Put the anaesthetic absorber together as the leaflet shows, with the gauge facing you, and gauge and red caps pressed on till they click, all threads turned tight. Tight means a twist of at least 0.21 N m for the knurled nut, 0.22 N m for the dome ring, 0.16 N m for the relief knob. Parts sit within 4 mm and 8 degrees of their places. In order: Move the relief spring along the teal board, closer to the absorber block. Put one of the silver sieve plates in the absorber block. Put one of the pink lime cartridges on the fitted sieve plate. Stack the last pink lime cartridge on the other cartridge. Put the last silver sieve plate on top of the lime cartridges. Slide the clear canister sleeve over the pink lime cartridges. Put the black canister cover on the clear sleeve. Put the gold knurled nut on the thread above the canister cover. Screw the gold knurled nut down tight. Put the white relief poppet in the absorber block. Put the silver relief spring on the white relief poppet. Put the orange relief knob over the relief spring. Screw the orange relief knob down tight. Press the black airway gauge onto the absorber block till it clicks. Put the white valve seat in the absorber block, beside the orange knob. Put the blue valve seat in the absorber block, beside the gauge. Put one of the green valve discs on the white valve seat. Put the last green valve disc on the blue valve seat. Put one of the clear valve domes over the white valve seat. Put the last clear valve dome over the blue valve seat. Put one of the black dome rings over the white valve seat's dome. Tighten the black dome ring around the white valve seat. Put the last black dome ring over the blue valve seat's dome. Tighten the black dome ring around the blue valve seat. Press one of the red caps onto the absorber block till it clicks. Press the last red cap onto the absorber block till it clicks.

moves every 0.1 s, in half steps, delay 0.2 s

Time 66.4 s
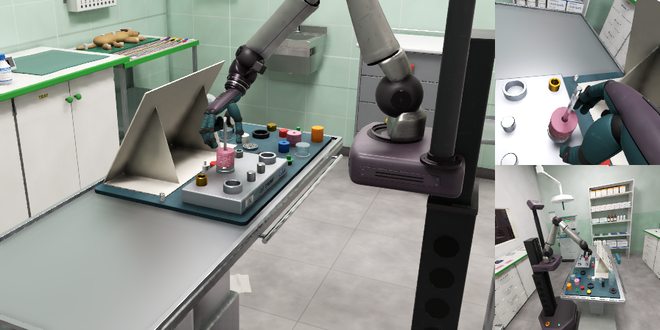C522 R489623610515595472411501455056t515512625i524582626m506583626r490540565l478540559e556512607

R576512618513498506500
R581516615513500506500
R584518612513500506500
R587518610512500507500
R589520609511500505500e499510542
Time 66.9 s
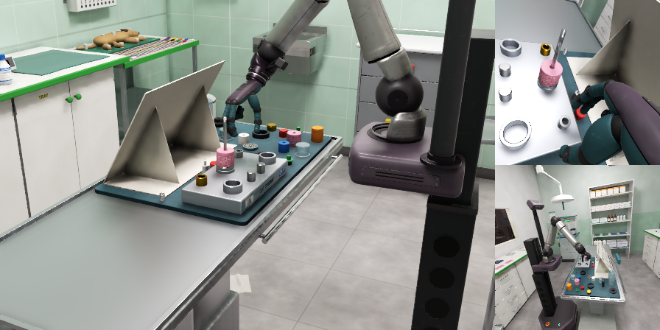C522 R503625635510598481411500454056t515512625i524582626m506583626r490540566l479540559e559512614

R590522606511500505500e495514547
R591524605513500506500e494516549
R591524605513500506500
R590522603513500506500
R585522602513500506500
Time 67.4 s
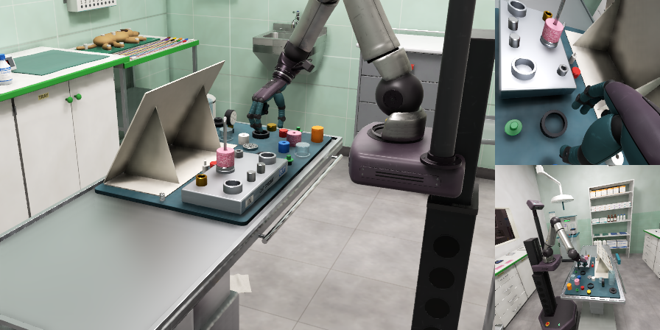C522 R521630658505599490411500454056t515512625i524582626m506583626r490540566l479540559e559515624

R573520593513500508500
R561518577513500508500
R539512548
R521504524
R507500507
